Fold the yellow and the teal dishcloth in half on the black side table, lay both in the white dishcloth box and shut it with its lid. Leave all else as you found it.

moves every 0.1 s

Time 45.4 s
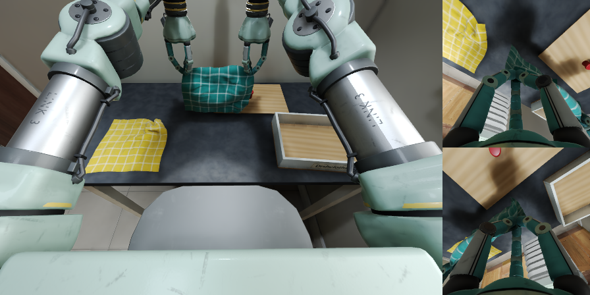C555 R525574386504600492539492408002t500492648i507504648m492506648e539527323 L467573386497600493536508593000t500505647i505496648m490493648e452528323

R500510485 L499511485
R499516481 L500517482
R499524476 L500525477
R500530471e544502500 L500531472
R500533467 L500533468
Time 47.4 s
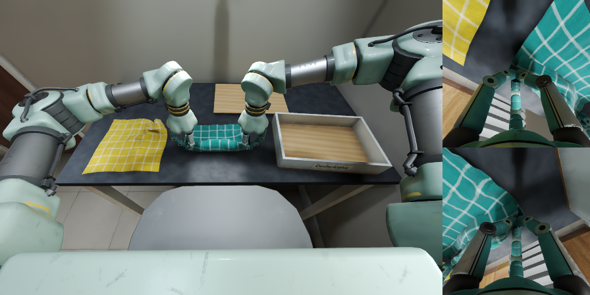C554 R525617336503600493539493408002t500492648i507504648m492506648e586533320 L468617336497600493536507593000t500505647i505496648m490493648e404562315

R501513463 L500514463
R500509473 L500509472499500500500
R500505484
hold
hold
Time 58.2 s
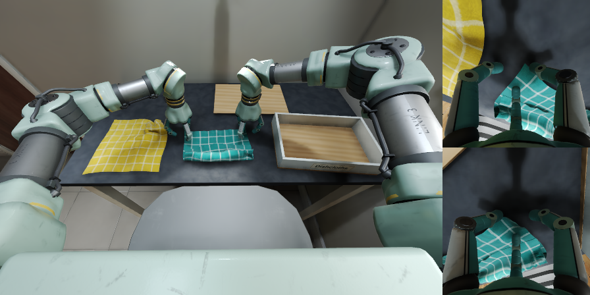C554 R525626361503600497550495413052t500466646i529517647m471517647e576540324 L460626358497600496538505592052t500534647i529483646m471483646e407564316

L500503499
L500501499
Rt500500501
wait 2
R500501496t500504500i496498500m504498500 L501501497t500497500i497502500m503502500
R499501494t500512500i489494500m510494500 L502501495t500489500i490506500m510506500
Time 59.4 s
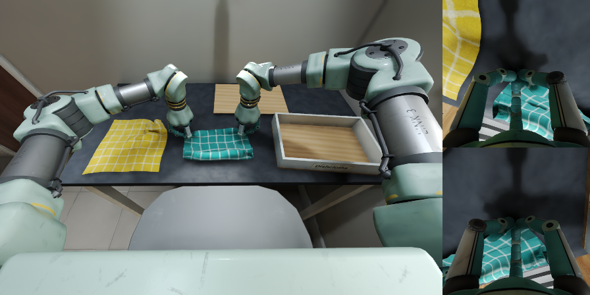C555 R524627359503600497550495413002t500489641i506503639m492504640e576541324 L461627356497600497538504592000t500510640i505498638m494497638e407565316

R497499495t500520488i476486481m525487480 L503498495t500479488i477513481m524514481
R498498496t500515492i481489487m520489486 Lt500486493i484509489m517510489
R499498497t500512494i484491490m517491490 L502498497t500490495i487507492m514508492
Rt500510495i487493492m514493492 Lt500492497i491505496m510506495
Rt500507497i491496496m509496496 Lt500495498i495502499m506503498
Rt500504499i496498499m505499499 Lt500496499i497500501m503501500
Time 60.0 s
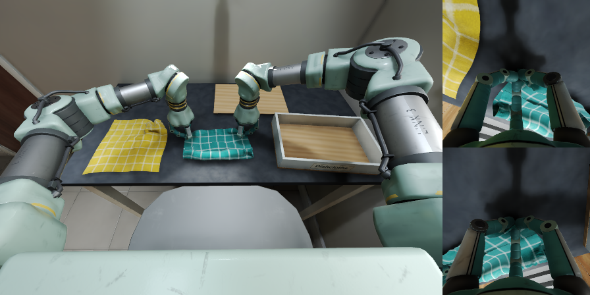C554 R523627358503600497550495413002t500488643i506503640m492503641e576541324 L462627355497600496538505592000t500511643i505499640m494497640e407565316

Rt500501500i499500501m502500500 Lt500498500i500499502m501500502
Rt500500501i500501502m500501501 Lt500499500i502498502m499499502
Rt500499501i501502502m499502501 L500499499t500501501i502498502m498499502
Rt500498502i502502502m499502502 Li502498502
Rm498502501 Lt500502501i502498502m498499501
Ri502501501m498501501 Lt500503502i502498502m498499502
Ri502501501m499501501 Lm497499502
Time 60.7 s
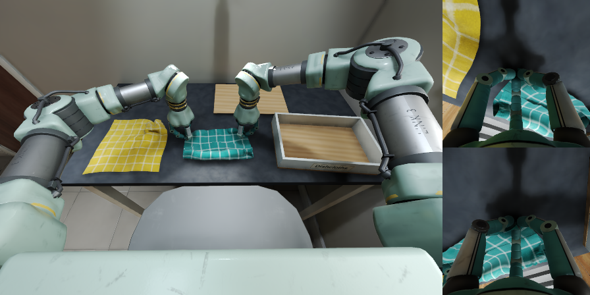C554 R523626358503600497550495413009t500487645i510506645m489506645e576541324 L462626355497600496538505592006t500511645i509494645m490494645e407565316

Rm499501501 Li502499501
Ri500500501m501500500 Lt500501501i500501500m500500501
R500498499t500503499i495497498m505497498 L500498499t500497499i495503497m505503497
R500497499t500508496i489494493m511494494 L500497499t500493497i489506494m511506494
Rt500510495i487492491m513493492 Lt500491496i487508492m513508492
Ri488494493 Lt500492496
Rt500508496 Lt500492496
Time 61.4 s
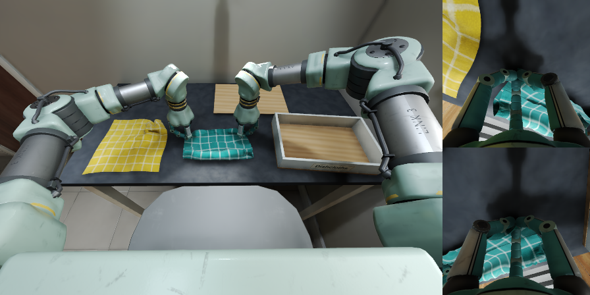C555 R523626358503600496550495413003t500490644i508504644m492504644e576540324 L462626355497600496538505592000t500509644i505497643m493496644e407565316

Lm512507493
hold
Li489506494
Li489506493m512507492
Lt500491495
R500498499 L501498499
R500493498 L501493498
R501487497 L501487497
R501478495 L500479495
R501472493 L500472494
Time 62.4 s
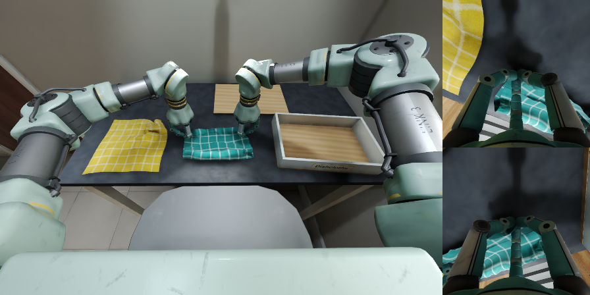C555 R524623358503600497550495413003t500490644i507504644m492504644e577538323 L462623355497600496538505592000t500509644i505498644m493496644e406563316

R500472493 L500471494
R500475494 L500474495
R500483496 L500483496
hold
hold
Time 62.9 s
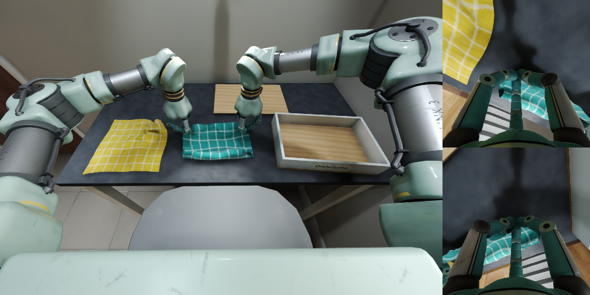C554 R523615356503600497550496413003t500490644i507504644m492504644e578533322 L462615353497600497538504592000t500509644i505498644m493496644e405558316

hold
hold
R501506500 L500507501
R501513501 L500516503e505515501
R501520503 L501524504
R500521503 L501526505
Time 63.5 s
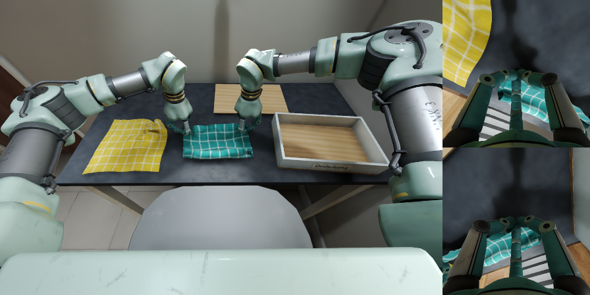C554 R524618357503600496550495413003t500490644i507504644m492504644e578535323 L462618354497600496538505592000t500509644i505498644m493496644e406560316

R500515503 L501519504
hold
hold
R500500499
hold
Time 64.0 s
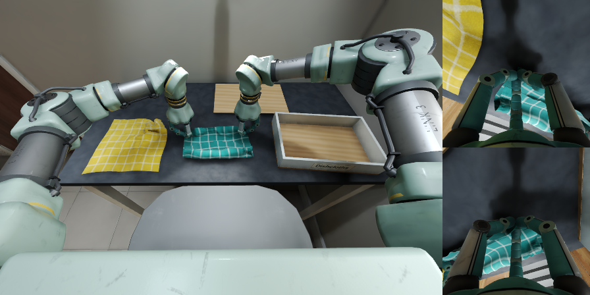C555 R524621358503600496550495413003t500490644i507504644m492504644e577537323 L462623355497600496538505592000t500509644i505498644m493496644e407563316

L500499499
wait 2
Lt500495497i494503496m507504495
Lt500503501i503498501m499499500
Lt500508502i510494503m492496502
Lt500509502i511493503m491495502
Lt500506501i508495502m493496502
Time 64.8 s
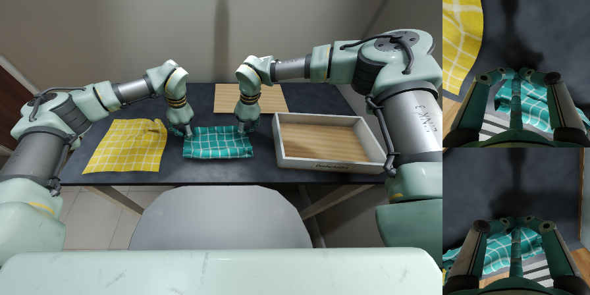C554 R523622358503600496550495413003t500490644i507504644m492504644e577537323 L462623355497600496538505592014t500516646i513493646m487493646e407563316

Li503498501
hold
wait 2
L500496499t500508500i507496500m493496500
L500494499t500516500i514492500m486492500
L499490499
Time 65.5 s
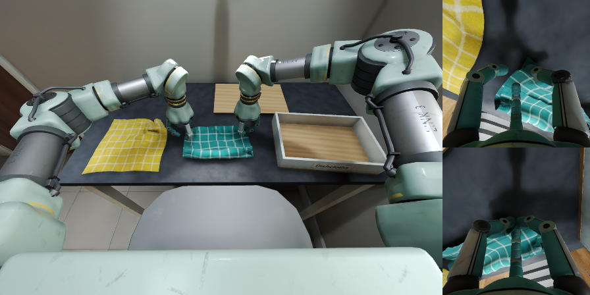C555 R524622358503600496550495413003t500490644i507504644m492504644e577537323 L462622355497600496538505592041t500530646i524486647m476486647e407563316

L498487500
L498485500t500502500
L498485500
L499487500
L499489500
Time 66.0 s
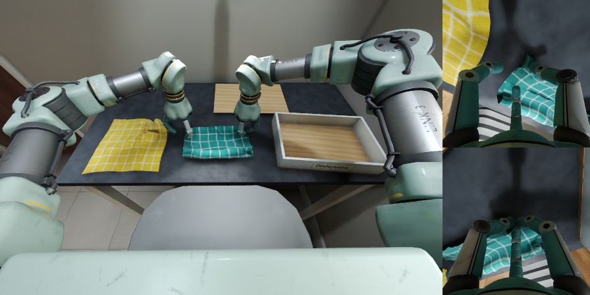C554 R524622358503600496550495413003t500490644i507504644m492504644e577537323 L461618355497600496538505592052t500534646i530483647m470483647e406560316

hold
hold
hold
hold
L499505504501500500500i499501500m501501500
L498513508t500499500
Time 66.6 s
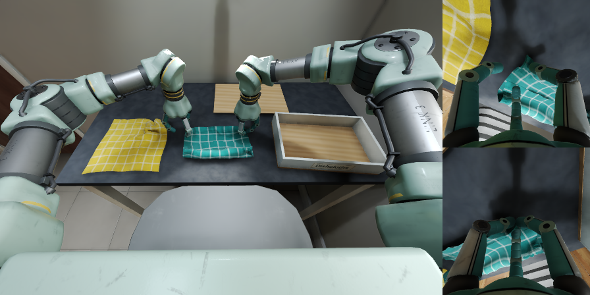C554 R523622358503600497550495413003t500490644i507504644m492504644e577537323 L461617356497600497538504592052t500534646i529483647m471483647e406559316

L497518509i499500500
L498519506501500500500
L499516503
L500514500
hold
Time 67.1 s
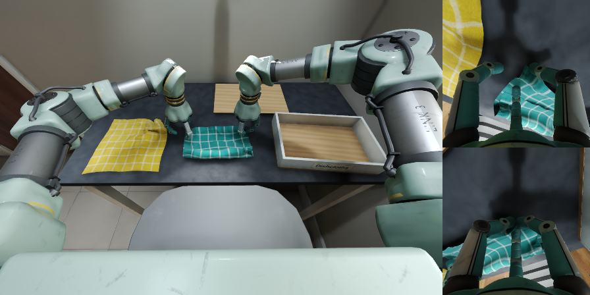C555 R523622358503600496550495413003t500490644i507504644m492504644e577537323 L460624359497600497538504592050t500533646i529483647m471484647e407563316

hold
hold
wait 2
L502499497t500495500i495503500m505502500
L503499495
L504499495t500495500i495503500m505503500
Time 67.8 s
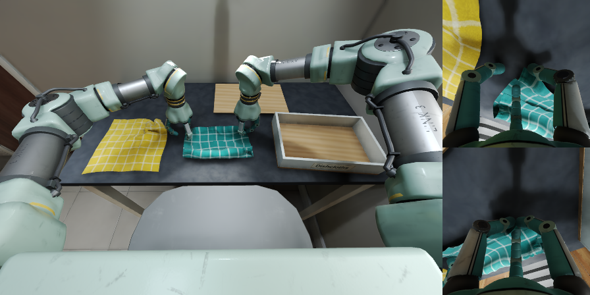C555 R524622358503600496550495413003t500490644i507504644m492504644e577537323 L461625358497600498538503592043t500529646i525485647m475485647e407564316

L504499495t500495500i495503500m504503500
L503499495t500495500i495503500m504503500
L503499495t500495500i495503500m505503500
L503499495t500495500i495503500m505503500
L503499495t500495500i495503500m505503500
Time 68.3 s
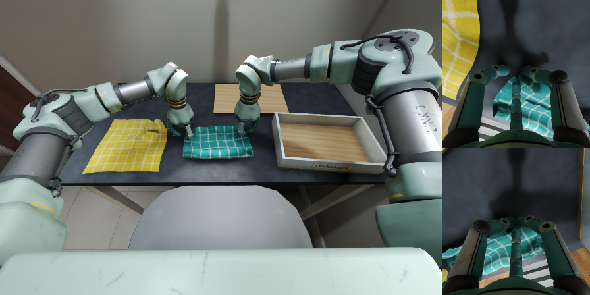C554 R524622358503600496550495413003t500490644i507504644m492504644e577537323 L462625357497600498538503592029t500523646i519489647m480489647e407564316

L503499495t500495500i495503500m505503500
L503499495t500495500i495503500m505503500
L503499496t500495500i495503500m505503500
L503499496t500495500i495503499m505503499
L503499496t500495500i495503499m505503499
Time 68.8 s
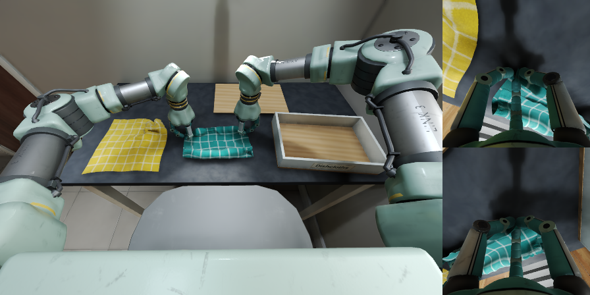C554 R523622358503600497550495413003t500490644i507504644m492504644e577537323 L463625355497600498538503592012t500514647i511493647m487493647e407565316

L502499495t500495500i495503500m505503500
L503499495t500495500m504503500
L502499495t500495500i495503500m505503500
L502499496t500494500i494504499m506503500
Lt500498499i493504498m506503499
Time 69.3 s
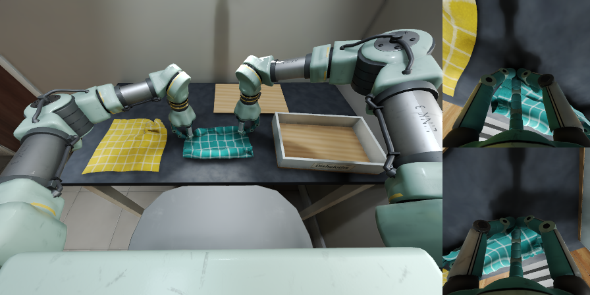C554 R523622358503600496550495413003t500490644i507504644m492504644e577537323 L464625354497600498538503592004t500510648i509495649m492495648e407565316

Lt500495498i494503497m504502498
L501501498t500489495i487507493m510506494
Lt500484492i482510488m516509489
Lt500482490i478512485m519512486
Lm519512487
hold
R501498499 L500499498
R501495498 L500494498
R501491497 L500488497
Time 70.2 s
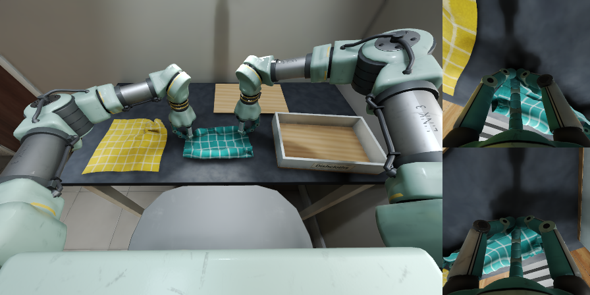C555 R524621358503600496550495413003t500490644i507504644m492504644e577537323 L464625354497600498538503592000t500509648i507496649m495495647e407565316

R500485496 L501478496
R500480495 L501472495
R500480495 L501471495
R501483495 L500475496
R501488497 L500483497
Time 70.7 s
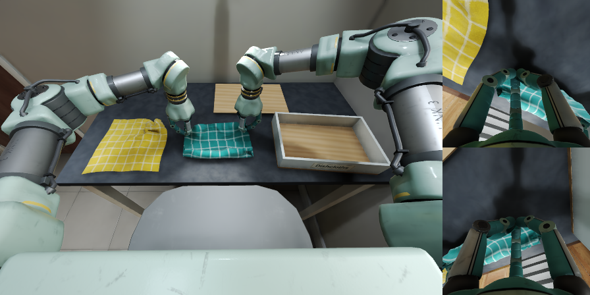C554 R524615356503600497550496413003t500490644i507504644m492504644e578533322 L464616352497600498538503592000t500509648i507496649m495495647e406559316

hold
hold
hold
hold
R500490501 L500489502
R500479504 L500478505
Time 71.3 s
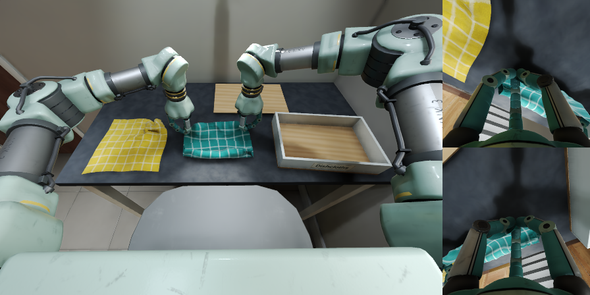C555 R524613356503600496550495413003t500490644i507504644m492504644e578532322 L464613352497600498538503592000t500509648i507496649m495495647e406557316

R500462509 L500462511e508479505
R500449512500501500500 L500449514499501500500
R500439515 L500438518
R499434518500501500500 L500433520
R499432521500501500500 L500432524499501500500
